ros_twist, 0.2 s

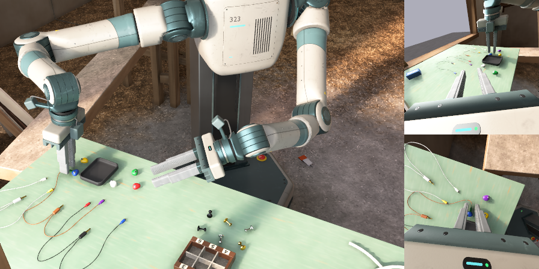R 367 -639 21, -9 -12 -99, -81 59 0, 20. L 533 -424 66, -15 -93 -32, -99 16 0, 36. Camera 1358 -578 830, -76 25 -61, 32 95 0

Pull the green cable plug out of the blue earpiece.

right_twist: {linear: {x: 0.000, y: -0.002, z: -0.017}, angular: {x: 0.00, y: 0.00, z: 0.00}}
right_gripper: {position: 0.020}
left_twist: {linear: {x: 0.000, y: 0.000, z: 0.000}, angular: {x: 0.00, y: 0.00, z: 0.00}}
left_gripper: {position: 0.036}
